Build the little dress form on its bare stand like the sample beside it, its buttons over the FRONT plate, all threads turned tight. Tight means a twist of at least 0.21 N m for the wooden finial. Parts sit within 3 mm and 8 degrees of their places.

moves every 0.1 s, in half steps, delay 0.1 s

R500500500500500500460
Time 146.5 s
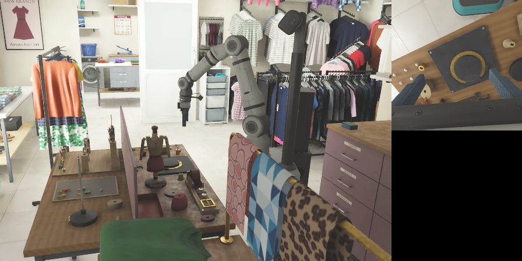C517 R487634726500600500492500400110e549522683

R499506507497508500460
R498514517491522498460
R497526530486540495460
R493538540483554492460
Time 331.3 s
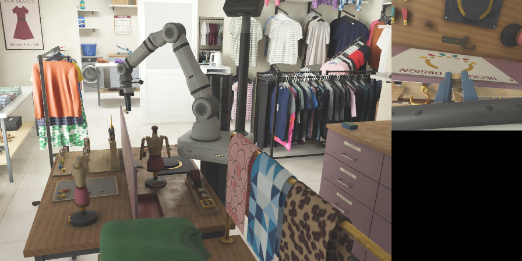C517 R404616718507599490551488415016e472508693

R456512376499480504500
R459526376500478503500
R468540378499478501500
R475550382499478499500
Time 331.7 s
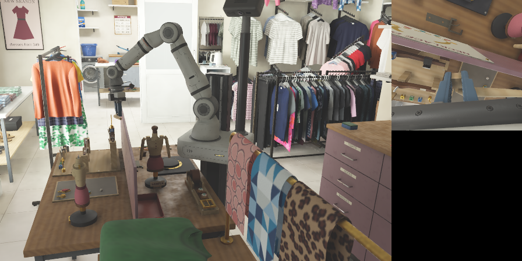C517 R397620693507599491563489423016e467509684

R484560385500478497500
R489564384501476499500
R494568388501476499500
R497570391501476499500
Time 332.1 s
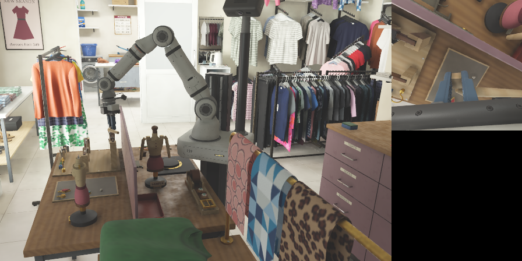C517 R394633669510599494575488435016e458514674

R498574392501478501500
R498574392503478503500
R501574392502478504500
R500576394502476504500
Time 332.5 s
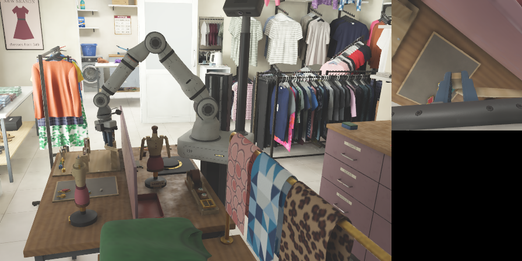C517 R394648647510599498585490447016e450521661

R504578395500478506500
R504578395500478508500
R504580398499480510500
R506584402499480510500
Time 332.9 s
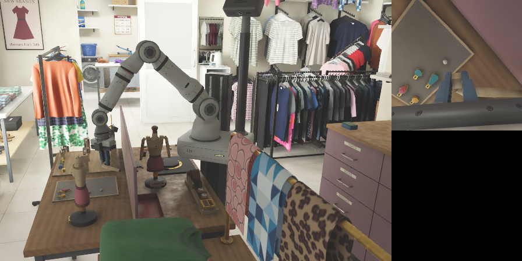C517 R395665625505600500592495461016e443532647

R506590411498482509500
R505594421499484507500
R503590449499488504500
R502580477
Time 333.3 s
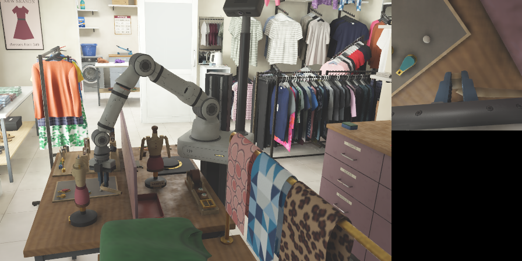C517 R397684609501600500596499472016e438546633

R500562497
R500548500
R500534500
R500524500
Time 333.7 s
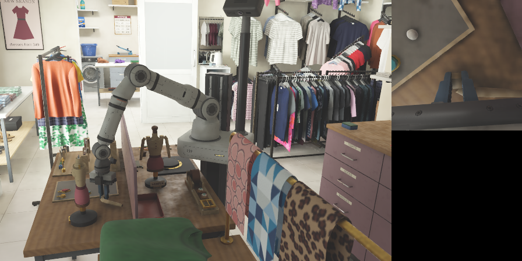C517 R397695609500600499596499473016e434554631

R499512501
R499504501500500500524
hold
hold
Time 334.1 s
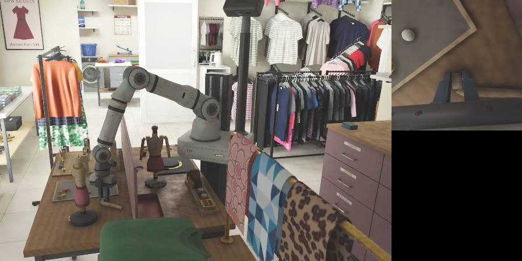C517 R396696609501600499596499473027e434556631

hold
hold
hold
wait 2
R500478500
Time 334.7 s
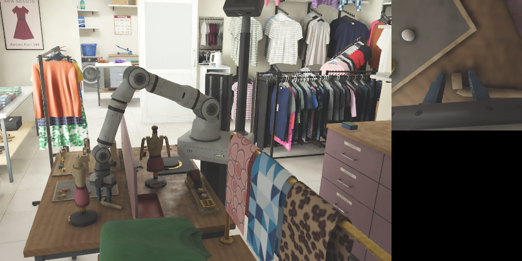C517 R396696609501600499596499473040e434556631

R500458500500498500500
R499438499500490497500
R497436500500480492500
R490456499496464483500
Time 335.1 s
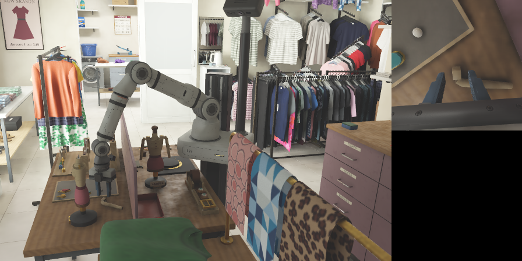C517 R396686609503600499598497480040e437548633

R489482498495450476500
R487498496489442474500
R487502496483440474500
R487502496476442476500
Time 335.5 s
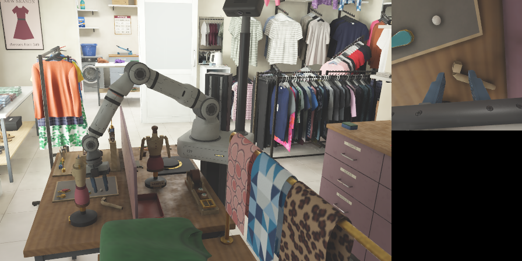C517 R394683608521598497596480519040e433553635

R487502496471442476500
R487500493467444480500
R490500493462446482500
R490498493460446485500
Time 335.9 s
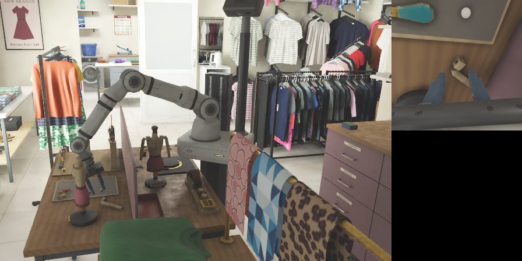C517 R391683607539591488577475559040e427562639

R490500493456448486500
R494500492456454489500
R498502493457458491500
R505504491467468492500
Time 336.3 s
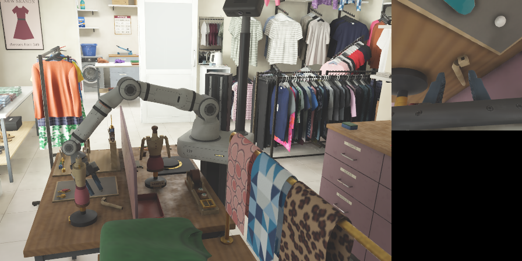C517 R390683605554580476547495588040e422572642

R511508491477478492500
R508506494488488495500
hold
hold
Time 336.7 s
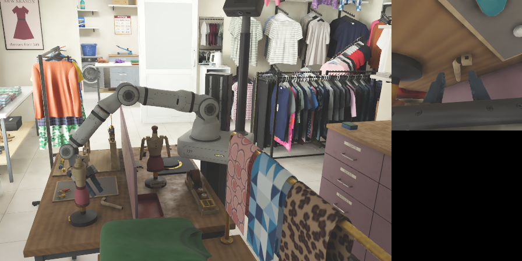C517 R391685604559577474540500592040e421577642

hold
R514508494
R529518486
R544528478
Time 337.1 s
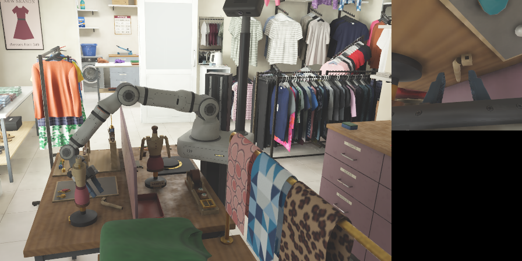C517 R394686603559577474540500591040e421576641

R551534477
R553534475
R547530478
R537522483
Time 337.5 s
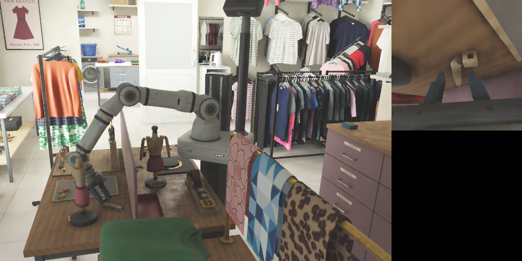C517 R404693598559577474540500592040e423576636

R526516489
R513508495
hold
hold
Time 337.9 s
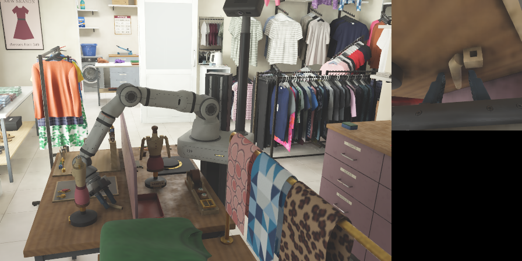C517 R408695596559577474540500591039e424576635

R500500500500500500461
hold
hold
hold
hold
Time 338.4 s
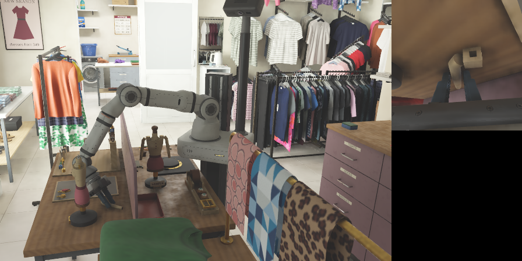C517 R408695596559577474540500592015e424576635

hold
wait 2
R500494500
R500480500
R500460500
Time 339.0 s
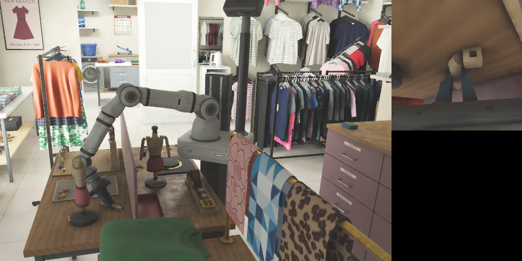C517 R408695596559577474540500591014e424575635

R500440500
R501444501
R501468501
hold
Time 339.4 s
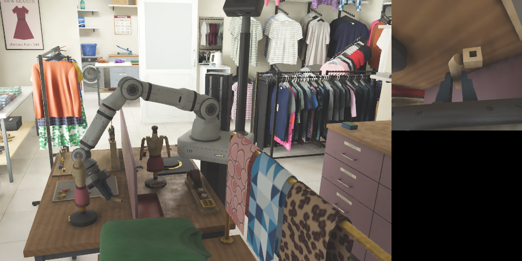C517 R408684596558577474540500591014e426567636

hold
hold
hold
R499478507504506504500
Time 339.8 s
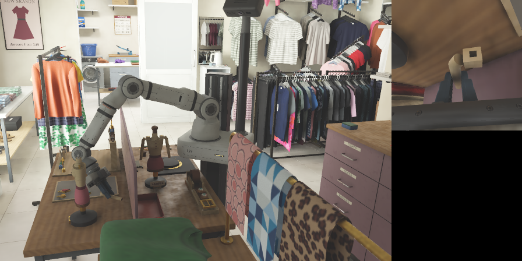C517 R408684596559577474540500592014e426567636

R496452516512510508500
R486422528523508519500
R470404535535502532500
R451392536543496548500
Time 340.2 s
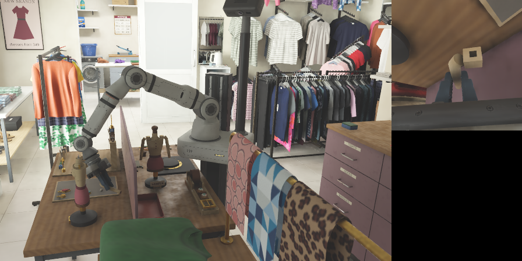C517 R404670601546587484546492589014e433550638

R439388531546490559500
R431394516544480565500
R429404500541470565500
R427414485537462564500
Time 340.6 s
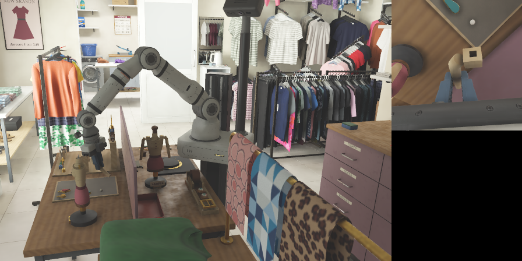C517 R391649605505599515539485591014e449532635

R429418473535456562500
R432422462532450562500
R436426452531448561500
R439430442528448558500
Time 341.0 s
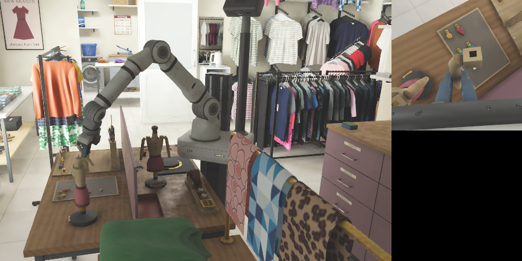C517 R377633598456585529517476596014e459527629

R445434430522448556500
R456444408511448553500
R474458389499448548500
R497478370485450537500
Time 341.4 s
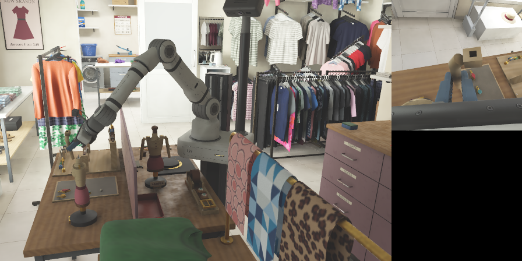C517 R369621581421560513493469595014e464526624

R519496360471452525500
R541522367462456509500
R556546383459462492500
R564570418462472476500
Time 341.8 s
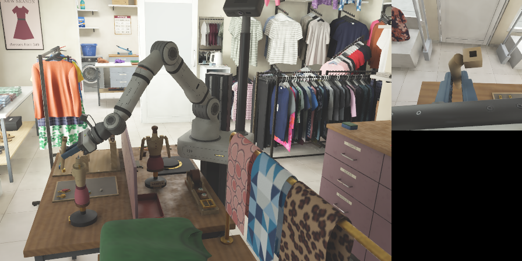C517 R376624555418551476466491594014e466529619

R562584453470482467500
R548576487480490468500
R531558504488496475500
R516530509495500485500
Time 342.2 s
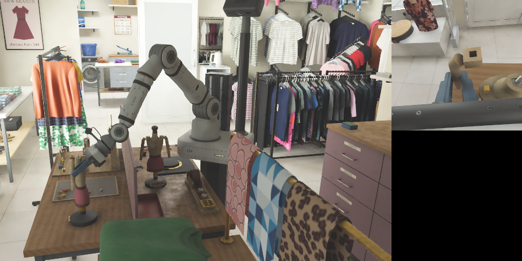C517 R386639549432561460459513590014e464531618

hold
hold
hold
R509500508
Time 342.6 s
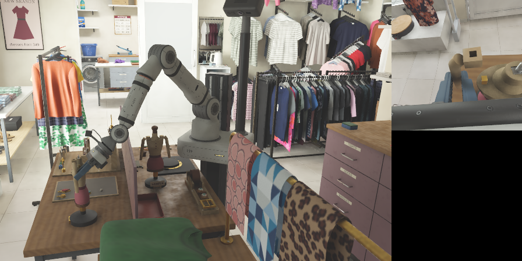C517 R386640550433563460460515590014e464531618

R516502518499500501500
R516504521
R514510518
R507512510
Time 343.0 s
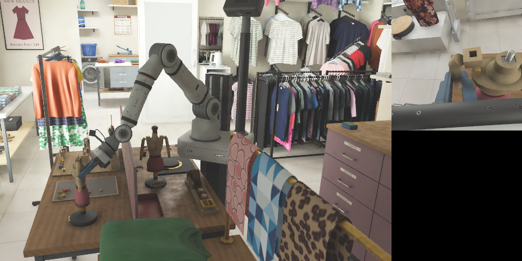C517 R389641553433563460460515590014e465530619

R503512506
R501510501
R500508500500502500500
R500508500
